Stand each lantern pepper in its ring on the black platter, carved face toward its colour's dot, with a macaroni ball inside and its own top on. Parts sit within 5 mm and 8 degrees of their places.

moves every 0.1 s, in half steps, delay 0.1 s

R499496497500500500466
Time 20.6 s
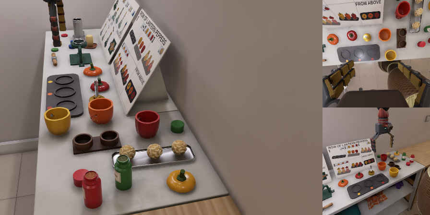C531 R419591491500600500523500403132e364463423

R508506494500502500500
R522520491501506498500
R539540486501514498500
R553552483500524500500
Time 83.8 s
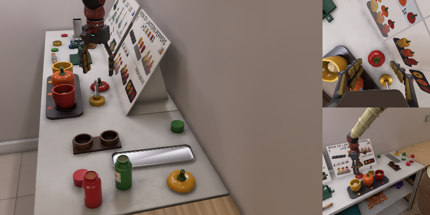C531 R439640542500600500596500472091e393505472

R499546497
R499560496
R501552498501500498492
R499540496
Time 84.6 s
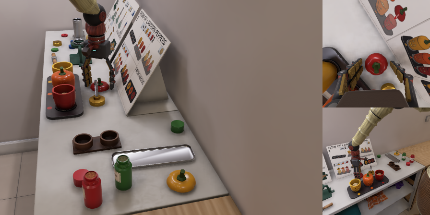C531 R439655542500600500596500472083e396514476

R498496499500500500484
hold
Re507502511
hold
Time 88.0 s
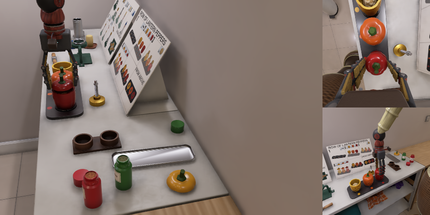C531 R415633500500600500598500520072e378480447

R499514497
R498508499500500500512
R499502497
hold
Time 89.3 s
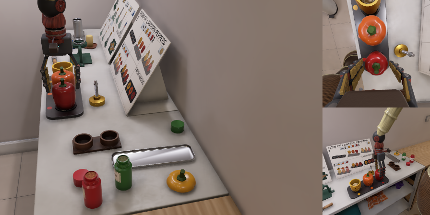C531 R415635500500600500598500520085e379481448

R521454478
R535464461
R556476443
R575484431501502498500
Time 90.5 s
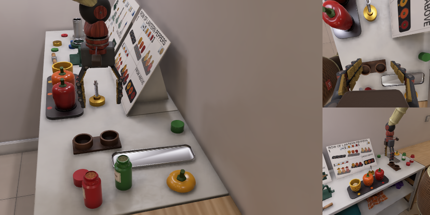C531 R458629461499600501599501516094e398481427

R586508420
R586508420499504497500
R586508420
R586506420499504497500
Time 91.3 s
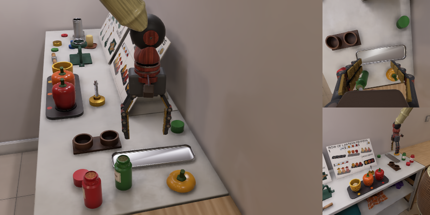C531 R497633427500600500599500512094e419492413

R579510426
R571514432499502497500
R560514445
R546514455499502497500
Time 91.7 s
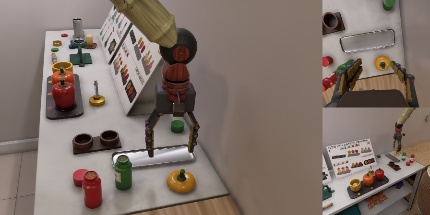C531 R510636415499600501599501511094e428500407

R532514469
R520514479
R509510493
hold
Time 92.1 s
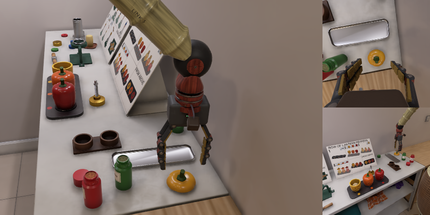C531 R515640410500600500599500510094e432504404

R498498499
hold
R498498499
hold
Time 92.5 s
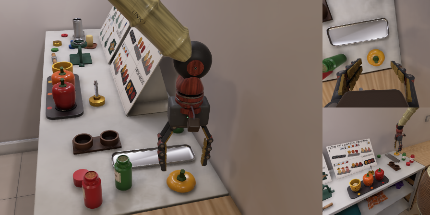C531 R515640410500600500599500510094e432504404

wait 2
R497496501
hold
R497496501
hold
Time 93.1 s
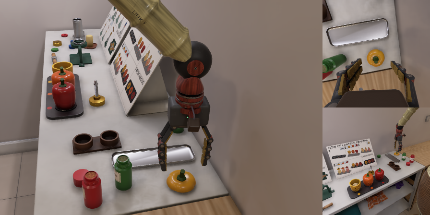C531 R515640410500600500599500510094e432504405

hold
R495520502
R494546504
R494560504
R499552502501500498491
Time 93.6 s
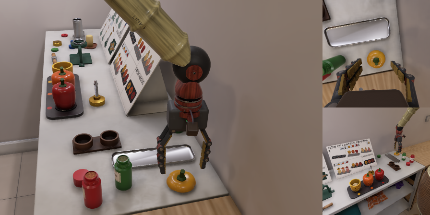C531 R515648411500600500599500510094e435509405

R496538501
R496524499
R496510499500500500500
hold
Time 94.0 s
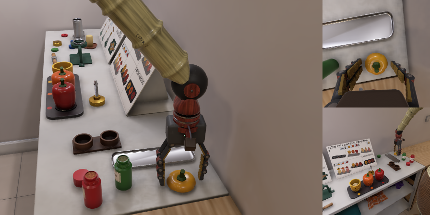C531 R514655411500600500599500510090e437513405

hold
R500496500500500500485
hold
hold
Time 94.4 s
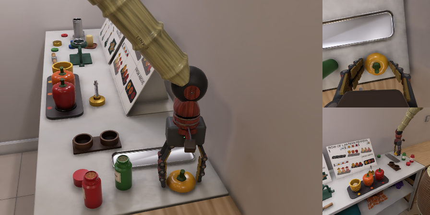C531 R514655411500600500599500510078e437513405

hold
hold
hold
hold
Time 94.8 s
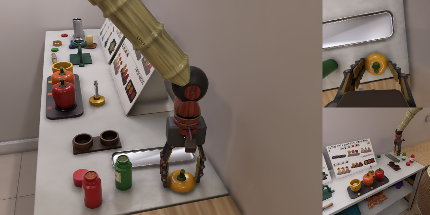C531 R514655411500600500599500510074e437513405

hold
R496472501
R494448504
R488428515
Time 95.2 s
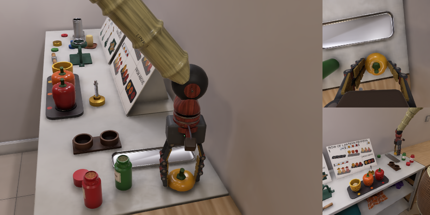C531 R514650411500600500599500510074e435510405

R477426530
R467430550
R460438566
R450454582
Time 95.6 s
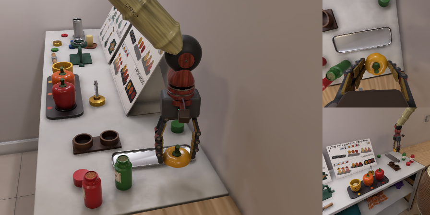C531 R508636421501600500599499510074e427499410

R445464591500502500500
R439476593
R439480595
R437486594
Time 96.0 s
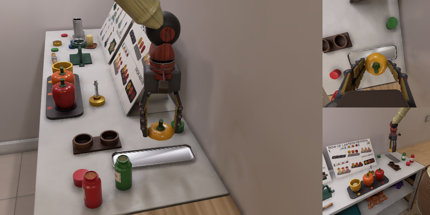C531 R496631440501600499600499509074e419492419

R437488594
R438488592501502503500
R436486592
R434486591
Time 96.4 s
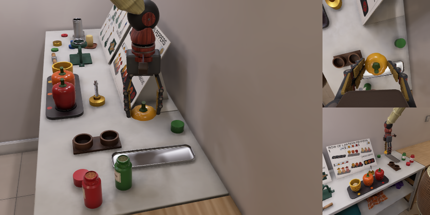C531 R484629460500600499600500508074e411489429

R430488590502502501500
R431486588
R431486588
R429488587502502501500
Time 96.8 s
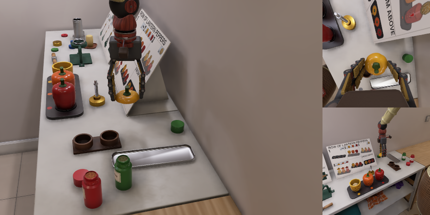C531 R469627480501600499600499507074e403487437

R427488587
R426486584
R424486581504502501500
R424488581
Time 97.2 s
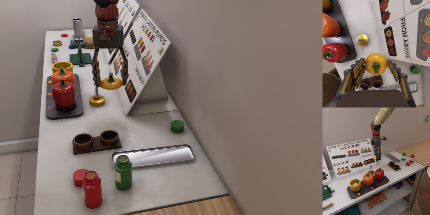C531 R452625500501600500600499505074e395485445

R422488583501502503500
R422486583
R421486580
R419488578502502501500
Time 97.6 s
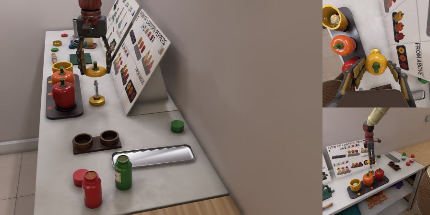C531 R438623515501600499600500505074e387485452

R418488577
R416486576
R416488574
R416494574
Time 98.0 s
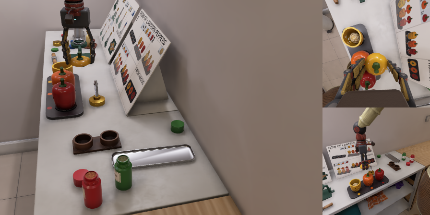C531 R421621532501600499600499504074e379486460

R417500572
R423510566502502501500
R435520558
R451532542
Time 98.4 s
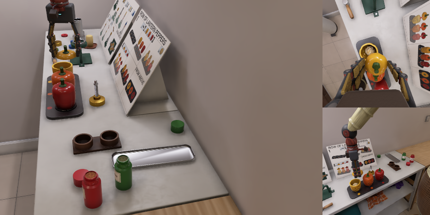C531 R405624546501600499600499503074e373491468

R467536528
R481534512
R492524506
R497512501
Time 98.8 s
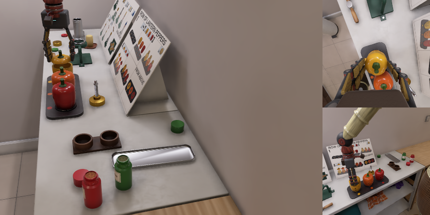C531 R401631551501600500600499503074e372495473

R497506497
hold
hold
hold
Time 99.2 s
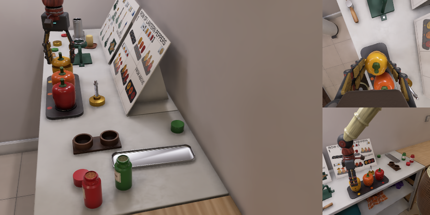C531 R400633551501600500600499503074e372496474

hold
hold
R499496496
hold
R499496496
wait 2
R501504496
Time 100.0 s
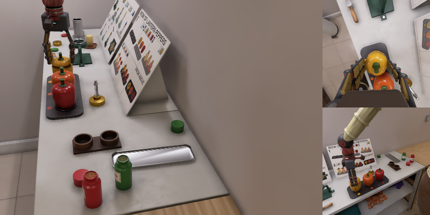C531 R401633551501600500600499503074e372496474

R501512496
R501514496
R499508497500500500513
hold
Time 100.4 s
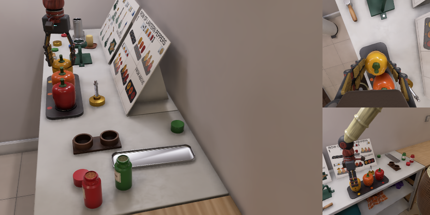C531 R401636551500600500600500503074e373498475

R499498497
hold
hold
hold
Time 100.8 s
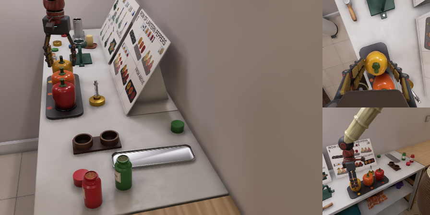C531 R401636551500600500600500503087e373498475

hold
hold
R498474495
R496450492500500500533
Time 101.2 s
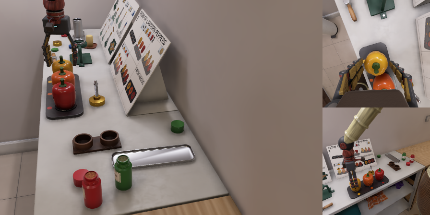C531 R401635550500600500600500503087e373497474

R495424490502500501500
R493414483
R490412475
R484422467
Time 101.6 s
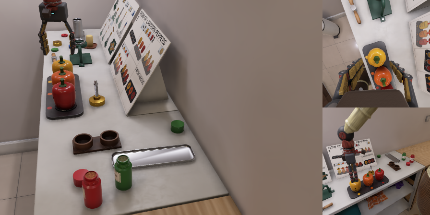C531 R399617546500600501600500503098e370487466

R482442462
R483460458
R484480460
R487488470
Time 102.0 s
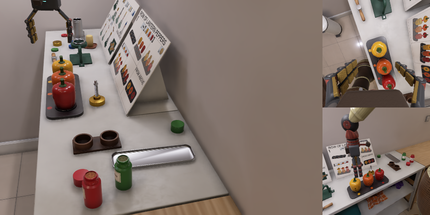C531 R396610539500600501600500503120e367480458

R493494483
hold
R499496497
hold
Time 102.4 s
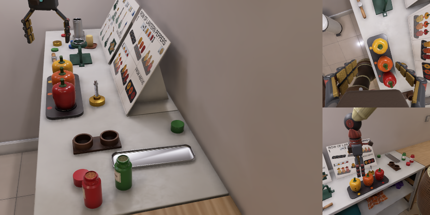C531 R396610538500600500600500503120e366479456

hold
hold
R497496497
hold
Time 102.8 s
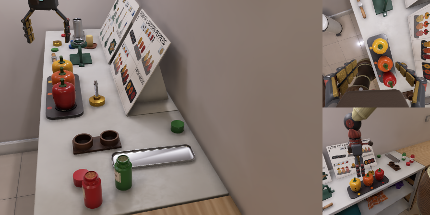C531 R396610538500600500600500503120e366479456

hold
hold
hold
hold
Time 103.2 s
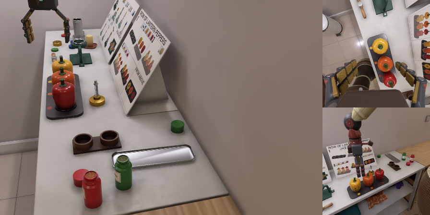C531 R396610538500600500600500503120e366479456

done
